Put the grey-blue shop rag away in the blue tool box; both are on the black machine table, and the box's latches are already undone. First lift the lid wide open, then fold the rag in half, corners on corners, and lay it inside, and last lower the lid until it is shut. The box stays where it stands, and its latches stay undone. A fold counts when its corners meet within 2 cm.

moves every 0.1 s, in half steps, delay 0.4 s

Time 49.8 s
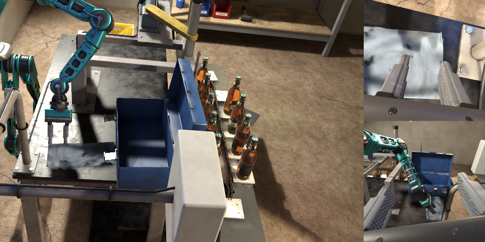C540 R314665543599507513515474405094e256727568 L419783530505580441400500493044e449686603

L500502500
L501512496500498500500
L500520490498496499500
L499524487498496499500
L501526488501496498500
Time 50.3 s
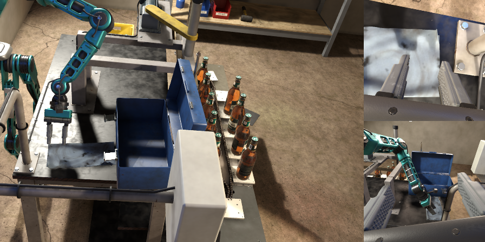C540 R314665543599507513515474405094e256727568 L418784531502581442400499496044e449686603

L501526488500496500500
L503526490500496500500
L501524491500496500500
L501520491500496500500
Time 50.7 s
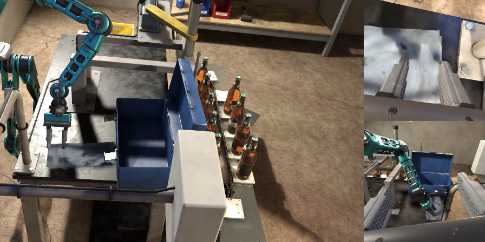C540 R314665543599507513515474405094e256727568 L418789528504581441400500493044e447690599

L502512494
L500504497
L500504500501500498493
hold
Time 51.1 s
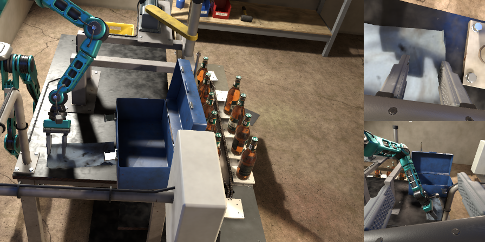C540 R314665543599507513515474405094e256727568 L419794526506581442401500490044e445694597

hold
L502504501500498500493
hold
L502504501501500498493
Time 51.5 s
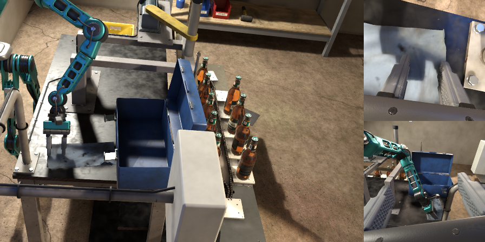C540 R314665543599507513515474405094e256727568 L418794526506581442401500490038e445694596

hold
L503504502501500498493
hold
L503504502500500500493
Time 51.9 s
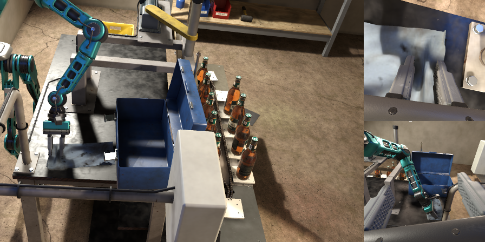C540 R314665543599507513515474405094e256727568 L418794525506581441401500489024e445694596

hold
L502504501501500498496
L502504501
L499504502500500500497
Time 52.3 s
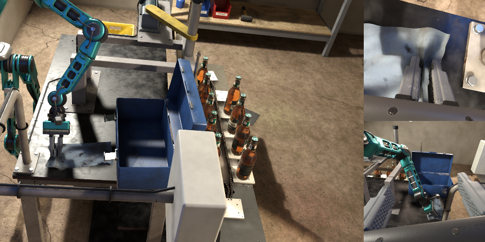C540 R314665543599507513515474405094e256727568 L418794525506581441401500489010e445694596

hold
hold
hold
hold
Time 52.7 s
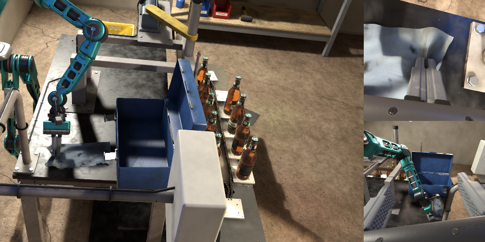C540 R314665543599507513515474405094e256727568 L419794526507580441401500489003e445694597

L503490502
L508476503503498500500
L510464503
L510462503500498500500
L509468501
L506474502500498500500
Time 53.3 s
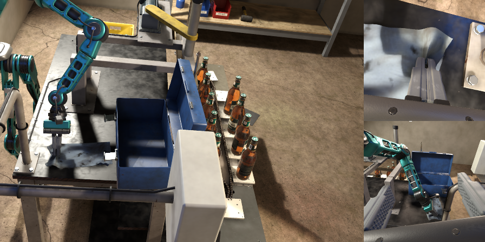C540 R314665543599507513515474405094e256727568 L419792526507581441401500489002e445694597

L503484502500498500500
hold
hold
hold
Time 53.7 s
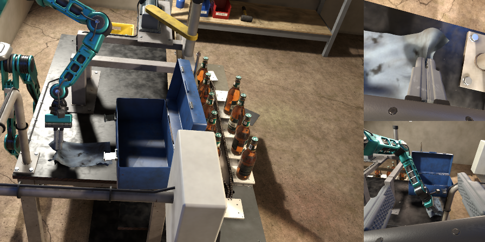C540 R314665543599507513515474405094e256727568 L421784526508581442401500487002e448688600

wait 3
L510478503498496499500
L522454504497490500500
L533432506497486500500
L539416508496482499500
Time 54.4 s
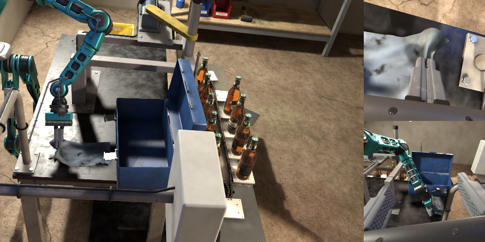C540 R314665543599507513515474405094e256727568 L422784526508581442401500486002e448687601

L543408509497476500500
L545408510500472500500
L543408511502468501500
L543408511502466501500
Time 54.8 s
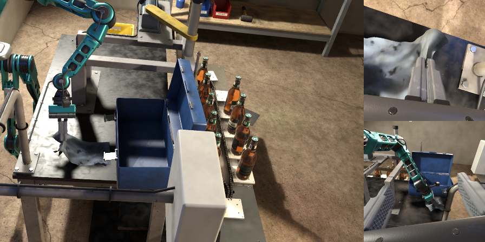C540 R314665543599507513515474405094e256727568 L428769528514579441403500476002e452680608

L545408513502466501500
L544410517503464500500
L544410524503462500500
L544412531502460501500
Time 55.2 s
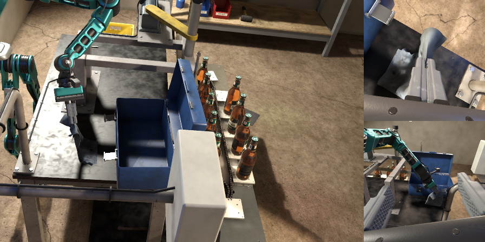C540 R314665543599507513515474405094e256727568 L438749530527580446411499454002e454672619

L545418544502456501500
L542422555500456500500
L543428563500456500500
L547436568502454501500e497500535
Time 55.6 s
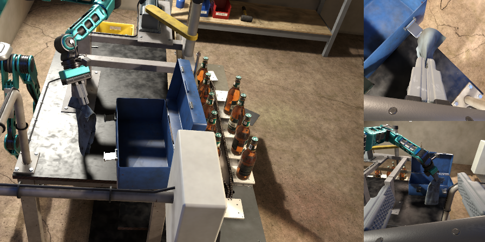C540 R314665543599507513515474405094e256727568 L448729536540581457428499431002e454668626

L559450569502456501500e495504538
L569464569502458501500e492502541
L578482566502464504500e491500540
L584496561502470504500
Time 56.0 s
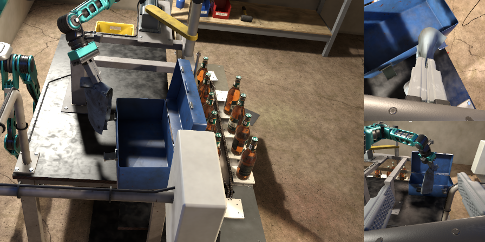C540 R314665543599507513515474405094e256727568 L457712549551581473455499411002e453667634

L587506557502472504500
L586508555499474504500
L583508552499476504500
L575508549502478504500
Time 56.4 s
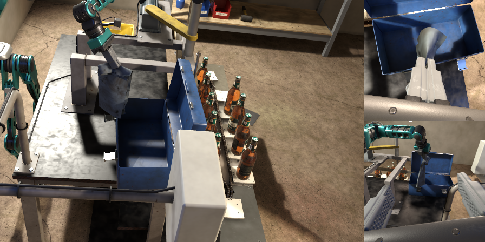C540 R314665543599507513515474405094e256727568 L474708564554583489481500402002e451667643

L559506538500482503500e498502506
L541504525500488503500e500504500
L521502512500494500500e501506498
L505500503e500502500
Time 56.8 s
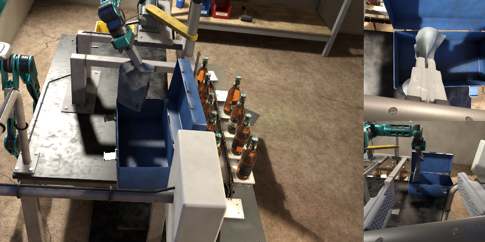C540 R314665543599507513515474405094e256727568 L492709576552585500499500400002e449666648

hold
hold
hold
hold
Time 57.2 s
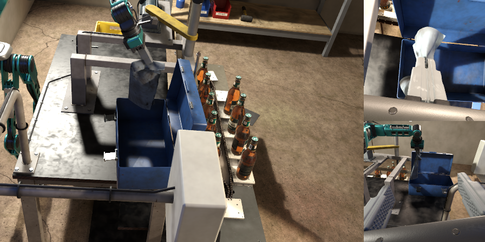C540 R314665543599507513515474405094e256727568 L498710579552586502505500400002e449667648

hold
hold
hold
hold
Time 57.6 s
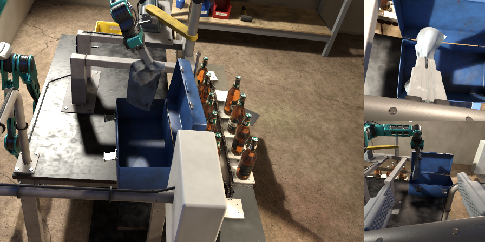C540 R314665543599507513515474405094e256727568 L498710579552586502505500400002e449667648

hold
hold
hold
hold
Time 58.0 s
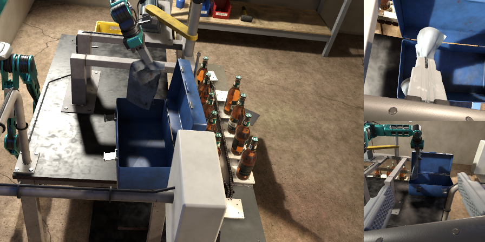C540 R314665543599507513515474405094e256727568 L498710579552586502505500400002e449667648

hold
hold
hold
hold
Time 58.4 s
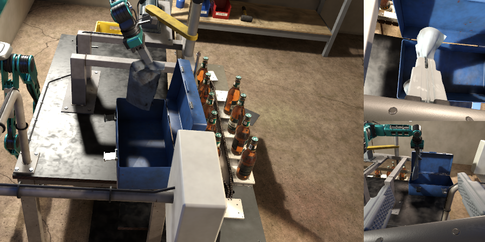C540 R314665543599507513515474405094e256727568 L498710579552586502505500400002e449667648

hold
hold
hold
hold
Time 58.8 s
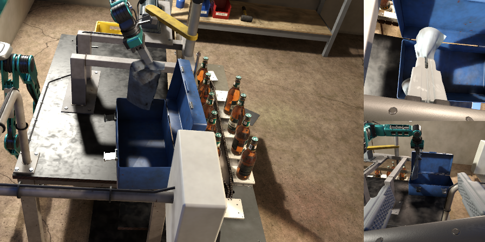C540 R314665543599507513515474405094e256727568 L498710579552586502505500400002e449667648

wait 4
R500504500e501506498 L500504500e501504498
R500518500e501518498 L500516500e501518498
R500534500e500534500 L500534500e501534498
R500546500e500544503 L500546500e500542500
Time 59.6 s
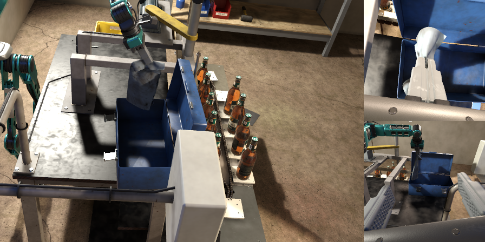C540 R314665543599507513515474405094e256727568 L498710579552586502505500400002e449667648

R500550500e500548507 L500552500e500542500
R500548500e499544504 L500548500e500540500
R500542500e500540500 L500542500e500540500
R500534500e499536494 L500534500e500542500
